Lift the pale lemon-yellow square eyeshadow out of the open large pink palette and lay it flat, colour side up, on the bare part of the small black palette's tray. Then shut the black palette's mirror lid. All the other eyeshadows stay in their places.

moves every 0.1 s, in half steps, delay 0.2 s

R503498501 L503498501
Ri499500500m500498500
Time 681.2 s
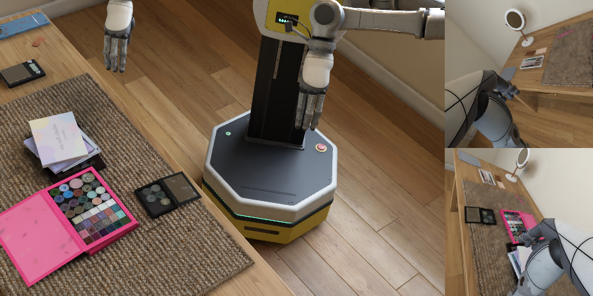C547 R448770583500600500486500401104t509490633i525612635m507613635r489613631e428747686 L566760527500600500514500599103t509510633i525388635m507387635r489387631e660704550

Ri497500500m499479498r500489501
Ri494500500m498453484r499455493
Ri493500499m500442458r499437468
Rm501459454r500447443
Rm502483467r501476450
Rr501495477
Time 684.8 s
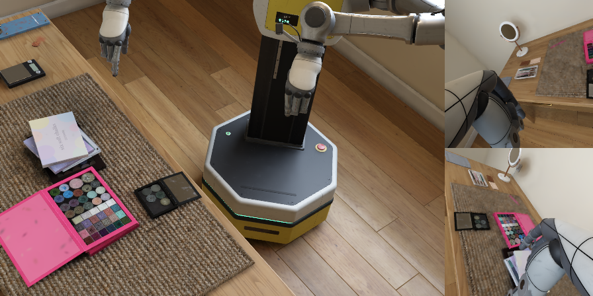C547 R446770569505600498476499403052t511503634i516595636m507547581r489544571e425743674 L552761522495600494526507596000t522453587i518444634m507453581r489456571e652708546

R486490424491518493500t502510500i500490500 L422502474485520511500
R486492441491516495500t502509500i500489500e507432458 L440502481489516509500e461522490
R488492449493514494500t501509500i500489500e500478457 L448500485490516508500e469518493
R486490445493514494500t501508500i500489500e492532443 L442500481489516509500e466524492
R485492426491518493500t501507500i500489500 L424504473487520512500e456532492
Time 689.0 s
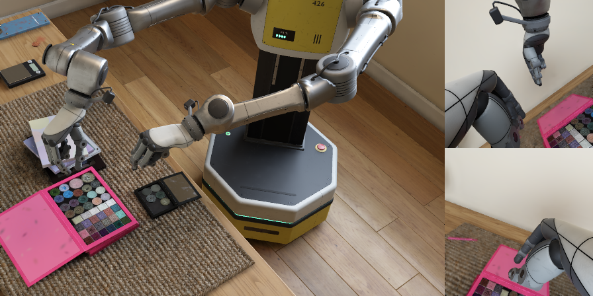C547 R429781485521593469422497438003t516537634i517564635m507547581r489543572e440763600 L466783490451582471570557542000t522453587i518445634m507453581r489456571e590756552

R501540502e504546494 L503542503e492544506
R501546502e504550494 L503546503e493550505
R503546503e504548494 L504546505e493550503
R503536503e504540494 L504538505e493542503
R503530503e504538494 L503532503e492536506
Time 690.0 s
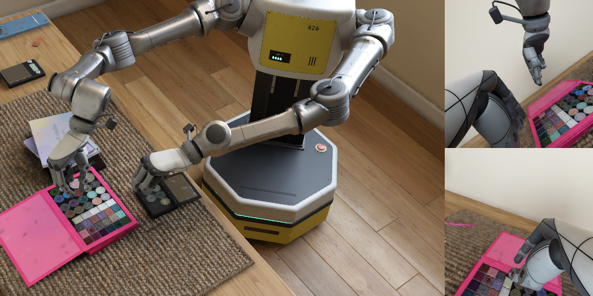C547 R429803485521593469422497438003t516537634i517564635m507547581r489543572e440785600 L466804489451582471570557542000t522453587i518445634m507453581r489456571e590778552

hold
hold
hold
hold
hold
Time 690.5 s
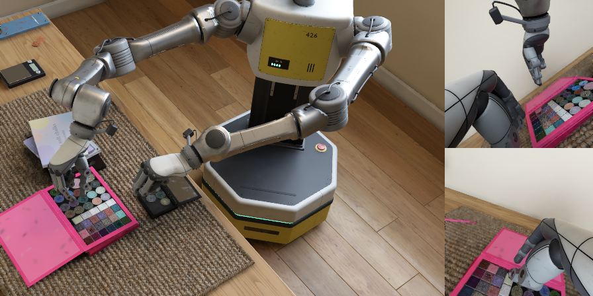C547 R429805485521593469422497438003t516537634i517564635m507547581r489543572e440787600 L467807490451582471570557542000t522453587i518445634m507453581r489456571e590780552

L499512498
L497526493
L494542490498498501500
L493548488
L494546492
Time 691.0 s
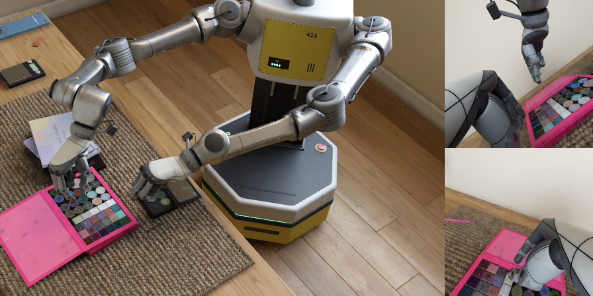C547 R429805485521593469422497438003t516537634i517564635m507547581r489543572e440787600 L466811488451582471570557542000t522453587i518445634m507453581r489456571e587784554

L498536496
L502526499
L505518502
hold
hold
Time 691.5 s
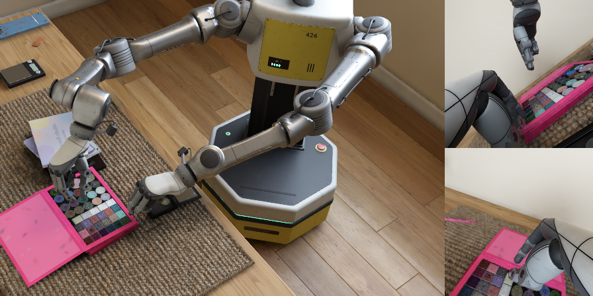C547 R429805485521593469422497438003t516537634i517564635m507547581r489543572e440787600 L464821485451582470570558542000t522453587i518445634m507453581r489456571e582791558

hold
hold
hold
L505498507
hold
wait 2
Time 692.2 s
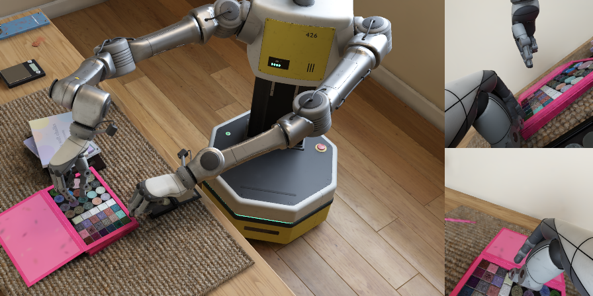C547 R429806485521593469422497438003t516537634i517564635m507547581r489543572e440788600 L464822486451582470570558542000t522453587i518445634m507453581r489456571e582792557

hold
L504500505
L504502505
L505502507
L507502506
hold
L504500505
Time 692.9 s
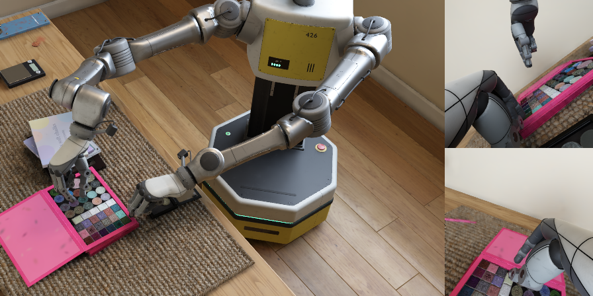C547 R429806485521593469422497438003t516537634i517564635m507547581r489543572e440788600 L464823486451582470570558542000t522453587i518445634m507453581r489456571e582792558

L504502505
hold
hold
L504500505
hold
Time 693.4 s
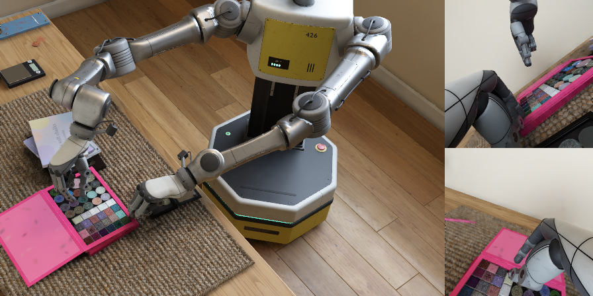C547 R429806485521593469422497438003t516537634i517564635m507547581r489543572e440788600 L464824486451582470570558542000t522453587i518445634m507453581r489456571e582793558

hold
hold
R505524496 L507498506
R507550491t501507498i501494498m500500499r500500499 L507500506
R506558493t500501500i500499500 L504504505
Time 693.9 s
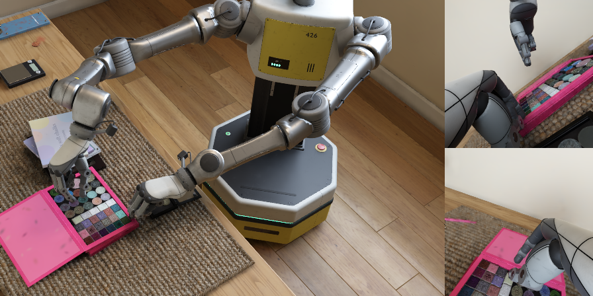C547 R429807485521593469422497438003t516537634i517564635m507547581r489543572e440788600 L464824486451582470570558542000t522453587i518445634m507453581r489456571e582793558

R504546498t500504499i500497499
R501532502t501512496i502489496m500500497r500500498 L504500505
R501524502t502523491i504479491m500500496r500500497 L504502505i500501499
R501516502t502521491i504481491r500500497 Li500502499
R500512500t499493503i498507503m500500503r500500502 L506502504
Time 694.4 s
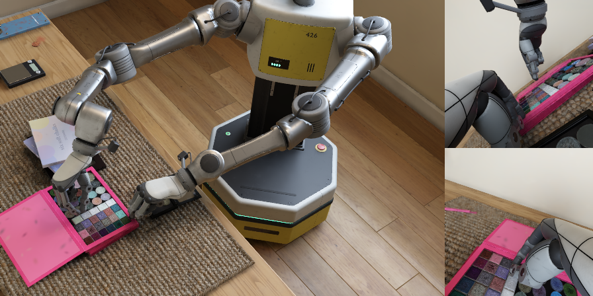C547 R429819483521593469422497438000t518545632i519556633m507547577r489543569e440794601 L464825486451581470570558542000t522453587i518444634m507453581r489456571e581794558

R500508500t499494502i499506502m500500503 L506504504i500503499
R503504501t500497500i500504501m500501500r500501500 Li500504499
Rt499496500i499503501m500500501r500500501 Li501507498
R501500502 L504504505i501509497
Rt499497501i499502501m500500502 Li502511495
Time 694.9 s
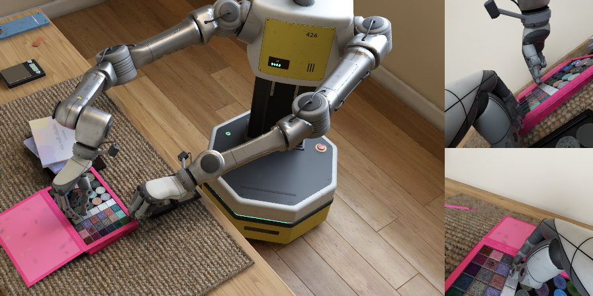C547 R429822483521593469422497438000t517541633i518561635m507547578r489544570e440795601 L464825486450581470570558542000t522453587i518444634m507453581r489456571e581794558

Li502513494
R503496501 Li502514494
L506504504
L506502504
Li502512494
R503498501
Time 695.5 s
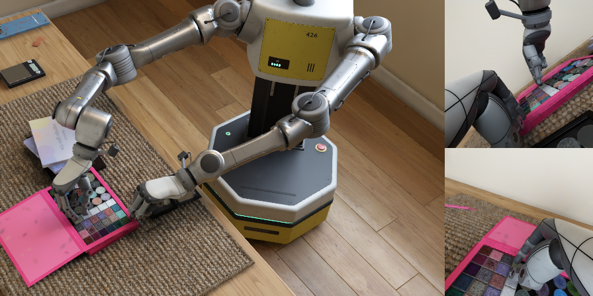C547 R429822483521593469422497438001t516538634i517563636m507547580r489543571e440795601 L464824486450581470569558542000t522453587i519448633m507453581r489456571e581794558

hold
Li502510495
Rt500501500 L504504505
hold
Li501509496
L507504506
R500500500
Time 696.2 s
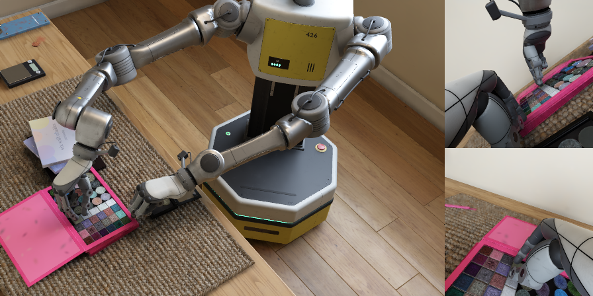C547 R429822483521593469422497438000t517539634i517563636m507547580r489543571e440795601 L464824486450581470569558542000t522453587i519451631m507453581r489456571e581793558

Li502509497
R502500499 Li502511497
R503500501 L504504505i502509497
R501500502 Li500510496
hold
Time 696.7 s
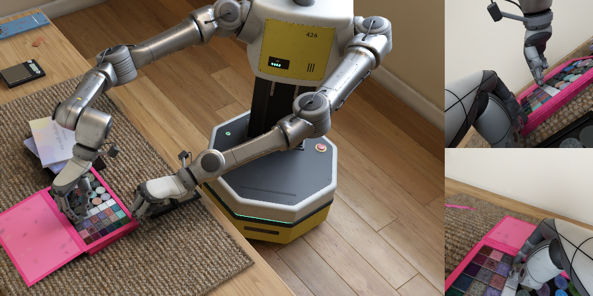C547 R429822483521593469422497438000t517539634i517563636m507547580r489543571e440795601 L464824485450581470569558542000t522453587i521454633m507453581r489456571e581793558

R500500500 Li499507496
L504504505
Li499504497
Li500502499
R503494503 L505498507i500499500
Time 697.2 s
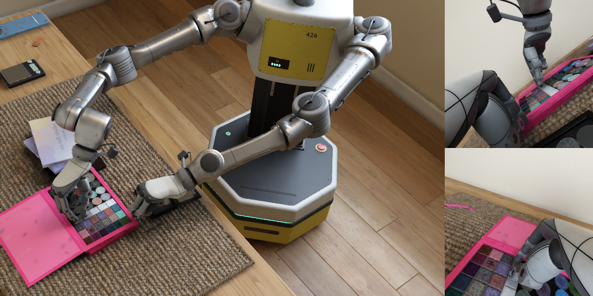C547 R429823483521593469422497438000t517539634i517563636m507547580r489543571e440795600 L464825486451582470570558543000t522455587i520457631m507453581r489456571e581794558

L505500507i499495503
L506502504i499495502
L506502504i499495502
L504502505i499494502
L504502505i499494503
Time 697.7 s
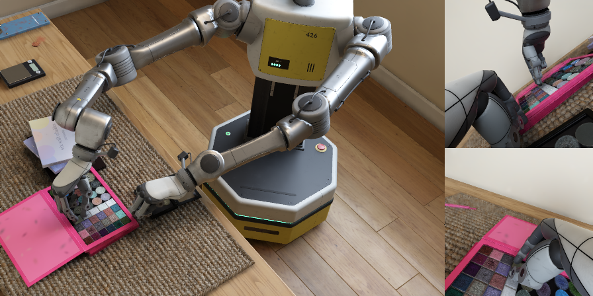C547 R429823483521593469422497438000t517539634i517563636m507547580r489543571e440795601 L464825486451582470570558542000t522453587i520455632m507453581r489456571e582794558

L504504505i499494502
Li499495502
L504504505
Li499495502
L503504503i499496501
hold
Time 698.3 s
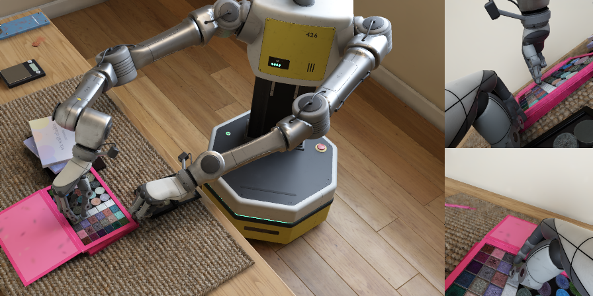C547 R429823483521593469422497438000t517539634i517563636m507547580r489543571e440795601 L464826486451581470570558542000t522453587i519450634m507453581r489456571e582795558

R500498500 L503506503499500498500
Li499494502
Li499495502
R503500501
Li500498501
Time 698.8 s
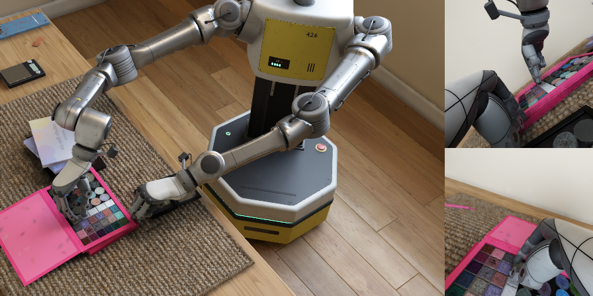C547 R429823483521593469422497438000t517539634i517563636m507547580r489543571e440795600 L464826486451582470570558542000t522453587i519449634m507453581r489456571e581794558

Li500499500
R500498500 Li500500499
Li500501500
Li500500501
Li500502500
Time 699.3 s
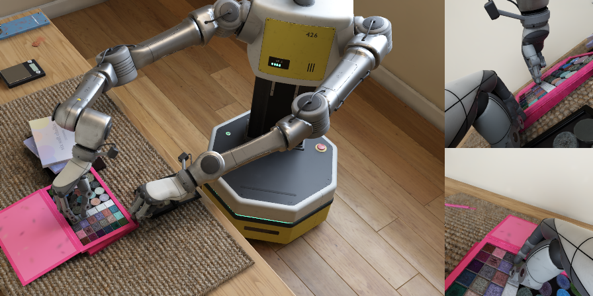C547 R429823483521593469422497438000t517539634i517563636m507547580r489543571e440795600 L464826486451582470570558542000t522453587i519448634m507453581r489456571e581794558

Li500501499
hold
hold
R500498500 Li500498500
hold
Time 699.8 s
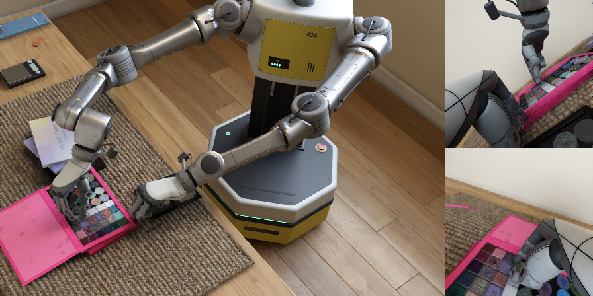C547 R429823483521593469422497438000t517539634i517563636m507547580r489543571e440795600 L464826486451582470570558542000t522453587i519448634m507453581r489456571e581794558

Li501504499
Li501506498
Li501507498
Li500505498
Li501506498
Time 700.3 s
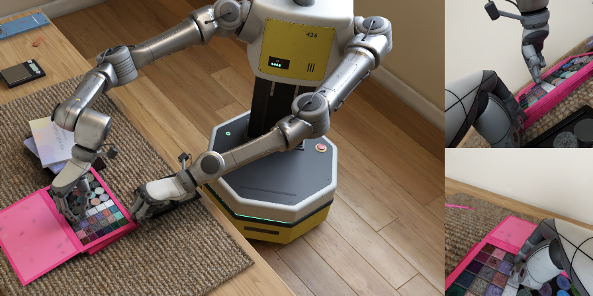C547 R428823482521593469422497438000t517539634i517563636m507547580r489543571e441795600 L464826486451582470570558542000t522453587i519449634m507453581r489456571e581794558

Li501508497
R500500500 L504504505
Li502509496
hold
hold
hold
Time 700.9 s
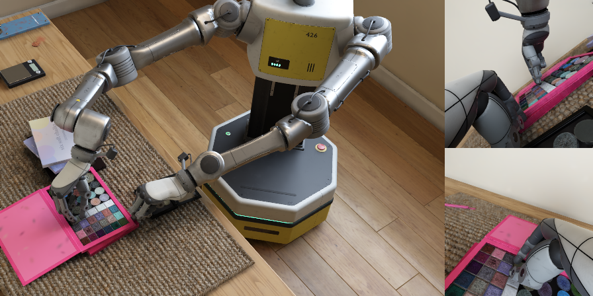C547 R428823482521593469422497438000t517539634i517563636m507547580r489543571e441795600 L464826486451582470570558542000t522453587i519450634m507453581r489456571e581794558

Li501509496
Li501510496
R500498500 Li501510495
Li501511495
Li501509495
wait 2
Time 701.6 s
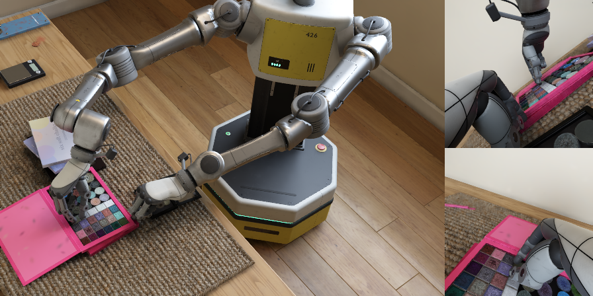C547 R428823482521593469422497438000t517539634i517563636m507547580r489543571e441795600 L464826486451582470570558542000t522453587i519451633m507453581r489456571e581794559

R501498502 Li501509496
L505504507i500508496
Li501509496
hold
hold
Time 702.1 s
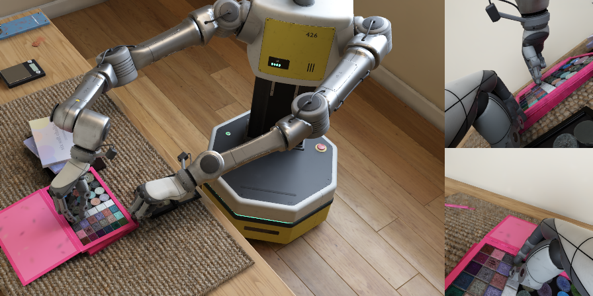C547 R428823482521593469422497438000t517539634i517563636m507547580r489543571e441795600 L464826486451582470570558542000t522453587i519451633m507453581r489456571e581794558

R501498502t500500501 Li502509496
hold
R501498502500502500500t500499501 L504504505
Rt500499500 Li500507497
R500498500
hold
R501498502 L504504505i500505497
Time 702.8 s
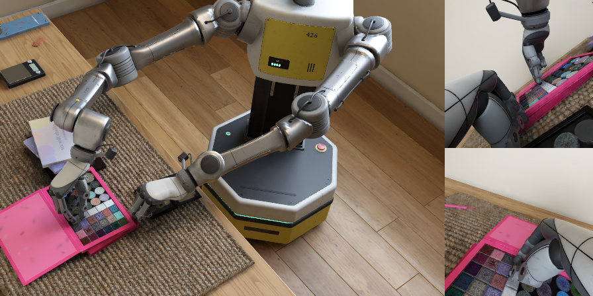C547 R428823482521593469421497438000t517539635i517563636m507547580r489543571e441795600 L464826486451582470570558542000t522453587i521455632m507453581r489456571e581794558

R501498502
R501498502500502500500 Li499504498
R501498502 Li498504498
Li499504498
R500498500 Li499501499
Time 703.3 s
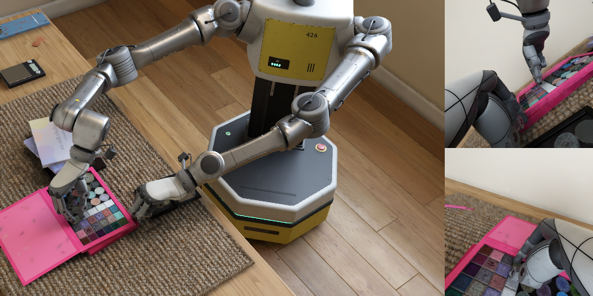C547 R427823482521593469421497439001t517538635i517563636m507547580r489543571e441795600 L464826486451582470570558542000t522453587i520456631m507453581r489456571e581794558

R500498500 L505504502
R500498500498502501500 Li499500500
hold
hold
R501498502
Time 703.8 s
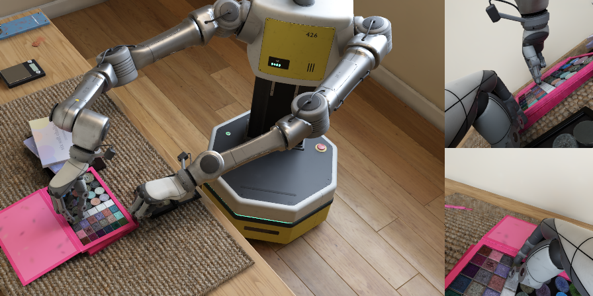C547 R427823482520593468420497440001t516538635i517563636m507547580r489543571e441795600 L464826486451582470570558542000t522453587i520456631m507453581r489456571e581794558

Li498500500
Li498499500
R500498500500502500500
Li498498500
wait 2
L512506508
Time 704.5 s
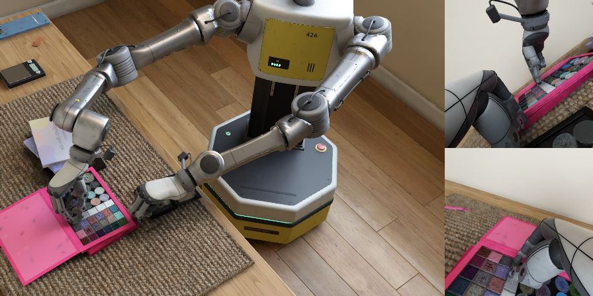C547 R426823482520593468420497441001t516538635i517563636m507547580r489543571e441795600 L464826486451582470570558542000t522453587i520455631m507453581r489456571e581794558

R501496502 L518504512i498500500
R503496501 L517500510i498501500
R503496503 L515496511
L511488511i499498501
L512484508502500499500i499496502
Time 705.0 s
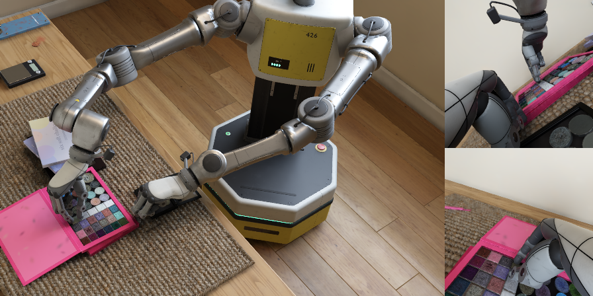C547 R426823482520593468420497441001t516538635i517563636m507547580r489543571e441795600 L466826487451582469570558542000t522453587i519453632m507453581r489456571e587796555

L516484502507498491500e501446491
L523488497512494482500e489412494
L529488490515492479500i500499500
L529490490516490476500
L530488490514490477500
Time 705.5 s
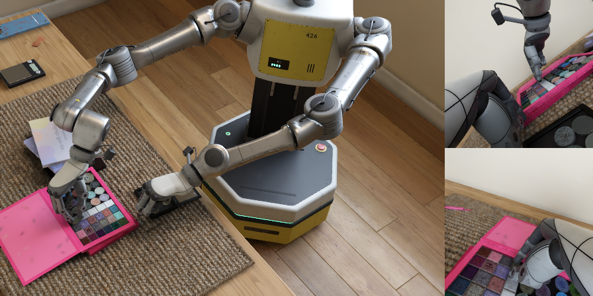C547 R426823482520593468420497441001t516538635i517563636m507547580r489543571e441795600 L470824487459587473573549547000t522453587i519449634m507453581r489456571e588781553

L528488495512490478500
L519492503509496485500
hold
hold
L505498507499498498500
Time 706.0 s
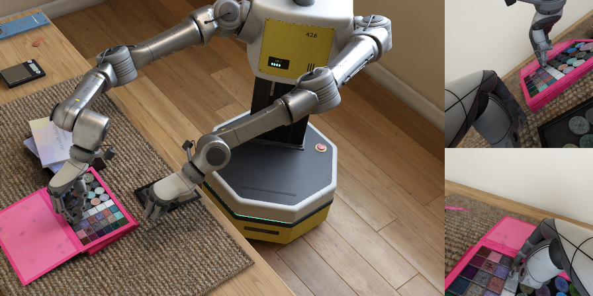C547 R426823482520593468420497441001t516538635i517563636m507547580r489543571e441795600 L476822484474595482576532556000t522453587i519448634m507453581r489456571e581770558

hold
hold
Lt500499500i500502500
Lt501492503i498485504m500500506r500501501
Lt503473513i499449503m498488534r500500519
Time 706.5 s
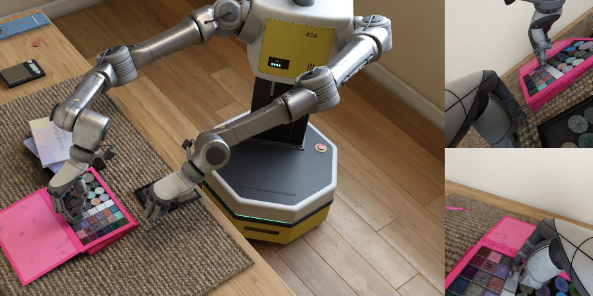C547 R426823482520593468420497441001t516538635i517563636m507547580r489543571e441795600 L476822485475595482576531557000t522453587i519448634m507453581r489456571e581770558

Lt505458516i502417486m497442554r497475550
Lt507454510i509417468m495395530r493420551
L504498505t505468500i509449470m500396493r492392514
Li508480484m502438474r495415484
Lt501496498i505494494m503487491r500471486
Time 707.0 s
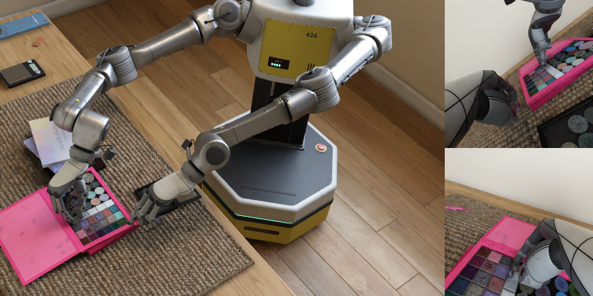C547 R426823482520593468420497441001t516538635i517563636m507547580r489543571e441795600 L476822485475595482576531557024t528406607i522358618m502373634r484407631e581770558

Lt500501501i503502502m501510508r501497498
Lt499504502i503510510m500554524r502526515
Lt498511501i502523518m500602498r505581509
Lt498514500i502525518m501600453r507605467
Lt498513499i501520512m502560437r505575439
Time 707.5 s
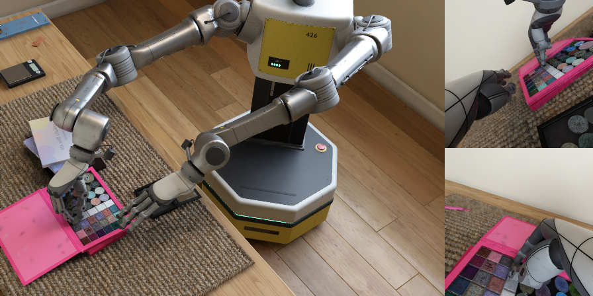C547 R426823482520593468420497441001t516538635i517563636m507547580r489543571e441795600 L476823485475595482576531557019t530399603i530354614m504374634r483366623e581770558

Lt499506498i500512506r503527446
Lt499505501
Lt500502501i500504501r500500493
L505500507t500501501m500500497r500499495
L503510507
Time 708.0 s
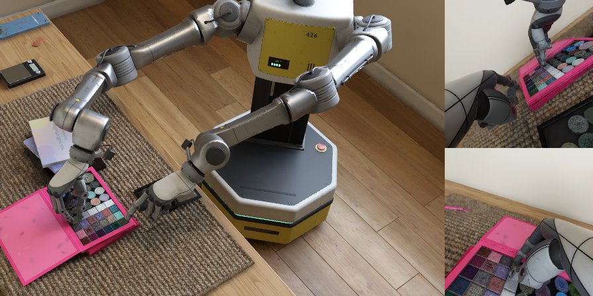C547 R426823482520593468420497441001t516538635i517563636m507547580r489543571e441795600 L476822484475595482576531557000t527413602i531380631m506457575r490460567e581770558

L503522507t500501500e499536498
L503524507500502500500m500500497e502540499
L504520505e498532496
Re507508491 L504514505e495526504
L504508505m501500497e498520501
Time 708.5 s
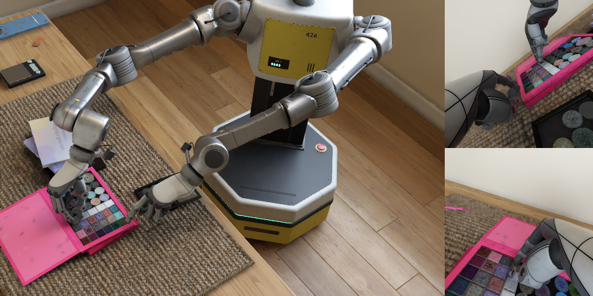C547 R426823482520593468420497441001t516538635i517563636m507547580r489543571e441795600 L476827485476595482577530557000t527414602i531382631m505457573r490459563e581776557

L504506505e496518500
L504502505
hold
Lm500500498
hold
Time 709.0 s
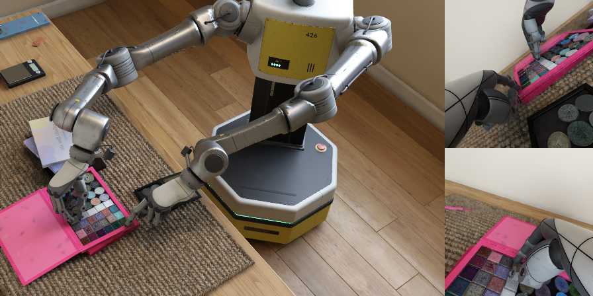C547 R426823482520593468420497441001t516538635i517563636m507547580r489543571e441796600 L475830485475595482577531556000t527415602i531381631m506456572r490459563e581778557

hold
L506500504m500500498
L506502504
hold
L505502507
L505504507
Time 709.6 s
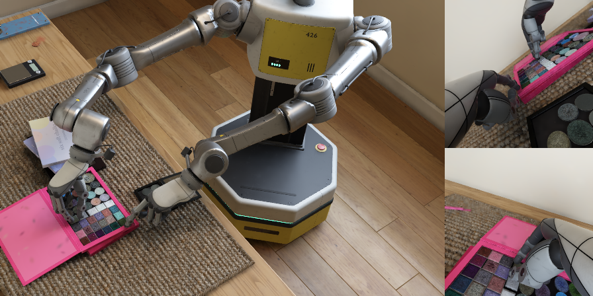C547 R426823482520593468420497441001t516538635i517563636m507547580r489543571e441796600 L475830485475595482577531556000t527415602i531381631m506456571r490459563e581778557

hold
hold
L504504505i499502501
hold
L505504507
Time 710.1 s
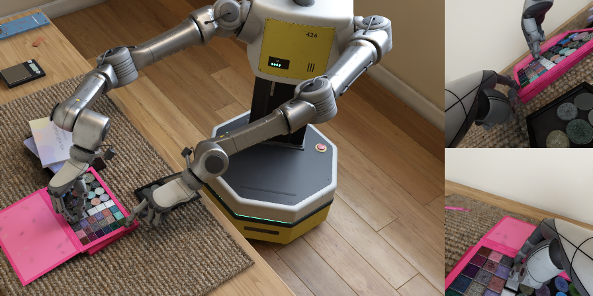C547 R426823482520593468420497441001t516538635i517563636m507547580r489543571e441796600 L475830485475595481577531556000t527415602i531380630m506456571r490459563e581779557

Li499503502
hold
Li500504502
L507506506i500502501
hold
hold
